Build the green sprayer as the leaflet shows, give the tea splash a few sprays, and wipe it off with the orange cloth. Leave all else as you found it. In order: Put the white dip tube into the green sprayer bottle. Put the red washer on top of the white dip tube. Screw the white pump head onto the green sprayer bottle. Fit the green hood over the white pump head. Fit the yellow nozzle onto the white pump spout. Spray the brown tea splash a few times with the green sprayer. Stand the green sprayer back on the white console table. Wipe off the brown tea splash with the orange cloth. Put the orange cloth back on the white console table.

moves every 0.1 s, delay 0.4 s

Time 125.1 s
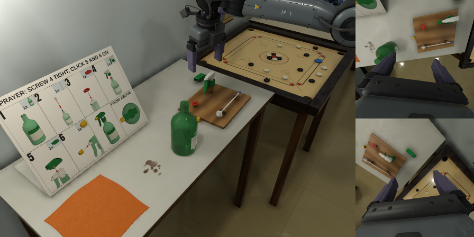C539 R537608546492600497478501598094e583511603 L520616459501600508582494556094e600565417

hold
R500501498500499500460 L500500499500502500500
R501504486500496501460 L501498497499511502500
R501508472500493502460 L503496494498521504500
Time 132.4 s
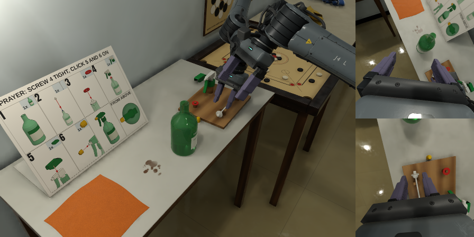C539 R538660464476596489418486556040e565583553 L534616423448583482467500594094e617591376

hold
R498510499
R495520497
R494524497499500500500
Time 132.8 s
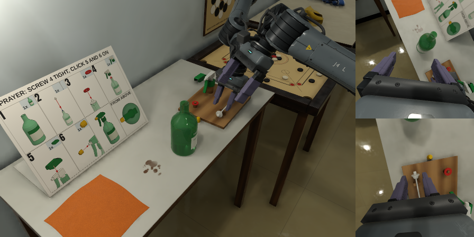C539 R538661464476596489418486556040e566587553 L534617423448583482467500594094e618594377

R494522497
R496513499
hold
hold
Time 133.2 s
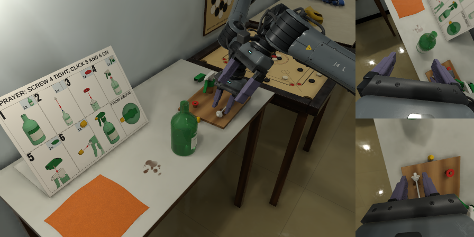C539 R536667463476596489419486556040e562586551 L534618423448583481467500594094e618594377

hold
R500500500500500500497
hold
hold
hold
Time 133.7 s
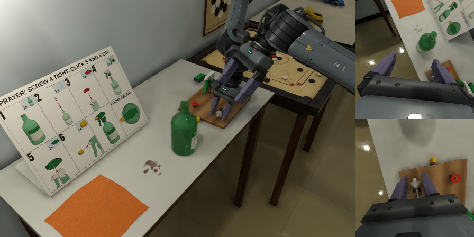C539 R535671463476596488418487556040e561586550 L534618423448583482467500594094e618594377

hold
R500500500500500500497
hold
R500500500500500500497
hold
R500500500500500500497
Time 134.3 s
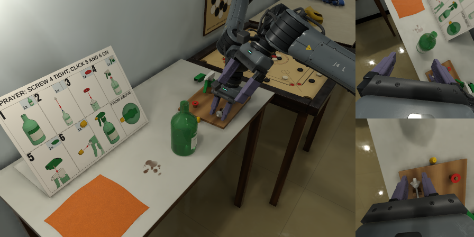C539 R535671463476596488418487556034e561586550 L534618423448583482467500594094e618594377

hold
R500500500500500500497
hold
hold
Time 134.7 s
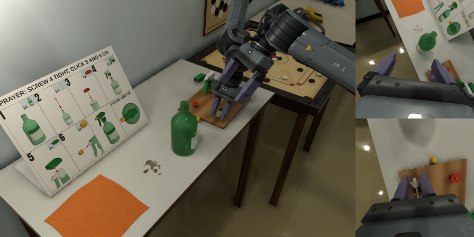C539 R535671463476596488418487556028e561586550 L534618423448583482467500594094e618594377

R501499500
R501490500
R501480500
R500475500
R498473498499499500500e512504502
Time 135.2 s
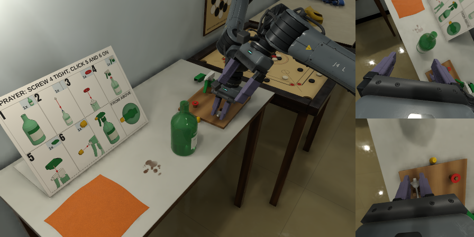C539 R535671463476596488418487556026e561586550 L534618423448583482467500594094e618594377

R492465491491498503500e502495513
R486456483483497507500e489483526
R481451481479496509500e485478531
R482450478477495509500e489478529 L500500500
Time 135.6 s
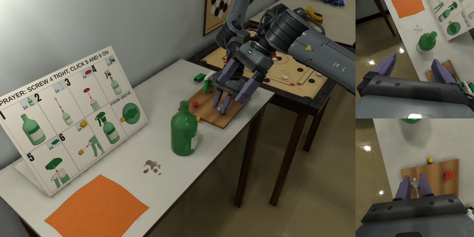C539 R535662463476596487418487556026e563586552 L534618423448583482467500594094e618594377

R482450477476495510500e495481526
R481450478476496510500
R481450479476496511500
R480450478476496511500
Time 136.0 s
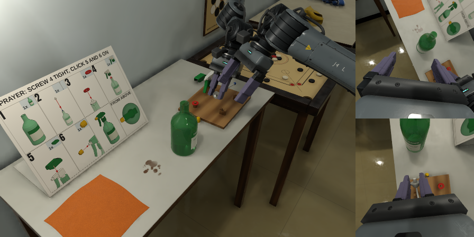C539 R528640454467585458416494554026e560578564 L534618423448583482467500594094e618594377

R481452478475496511500
R481453479475496512500
R481454481476497512500
R482455481476497512500
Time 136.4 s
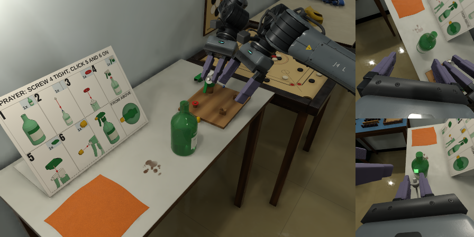C539 R520618444459558430413499550026e559573571 L535618423448583482467500594094e618594377

R482457481476498512500
R482459482476498512500
R483460482476498512500
R484463484477498511500
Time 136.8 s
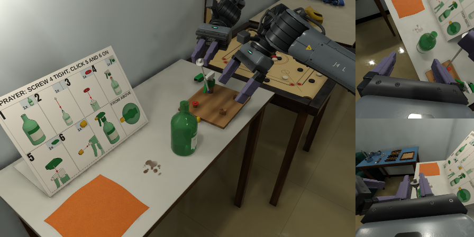C539 R511597436456521412411501545026e560574570 L535618423448583482467500594094e618594377

R490477491486499507500
hold
hold
R501501500
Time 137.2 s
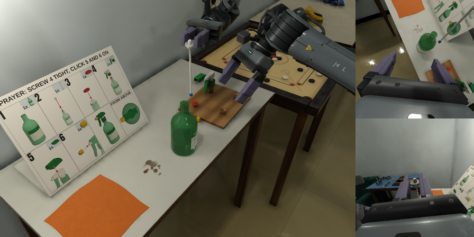C539 R504580428459481411409501542026e559580560 L535618423448583481467500594094e618594377

hold
hold
hold
hold
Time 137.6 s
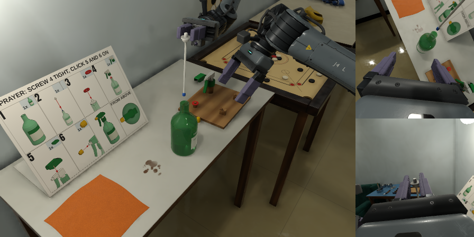C539 R503578427459477412409500542026e559581558 L535618423448583482467500594094e618594377

R500500499
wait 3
R500504500
R500507500501500499500
R501509500
R500510500501500499500
R500514500
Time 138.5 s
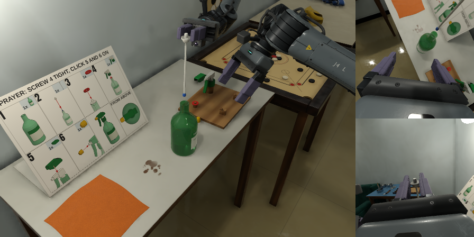C539 R503578427459477412409500542026e559581558 L535618423448583482467500594094e618594377

R500518500
R500525500
R500531500
R500535500
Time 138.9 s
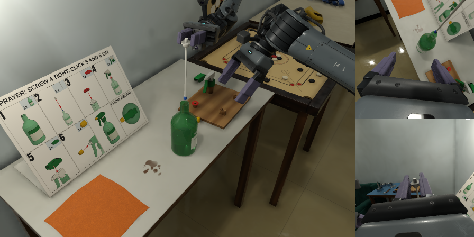C539 R503582427459479411409501542026e560582558 L535618423448583482467500594094e618594377

R501538500
R500538500
R500538500
R500538499
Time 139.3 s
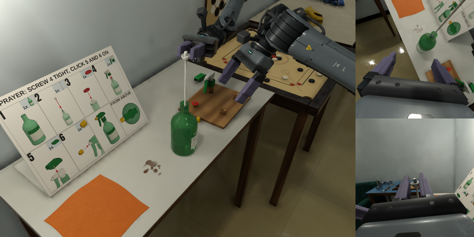C539 R503594427459479411409501542026e562585554 L535618423448583482467500594094e618594377

R500537499
R500532500
R500525500
R500519500
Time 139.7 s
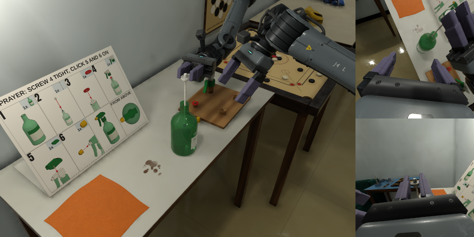C539 R503609427459479411409501542026e564587549 L535618423448583482467500594094e618594377

R500514500
R500508500
hold
hold
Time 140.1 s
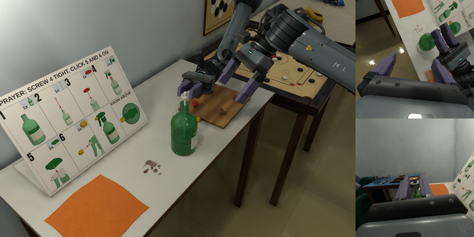C539 R503623427459479411409501542026e566590542 L535618423448583481467500594094e618594377

hold
R500500500500500500515
hold
hold
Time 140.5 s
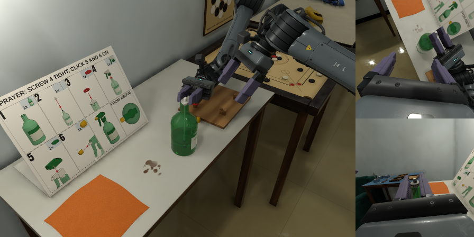C539 R503627427459479411409501542026e567591539 L535618423448583482467500594094e618594377

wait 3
R504498510
R513496529
R514498540506500497500
R506502538516500492500
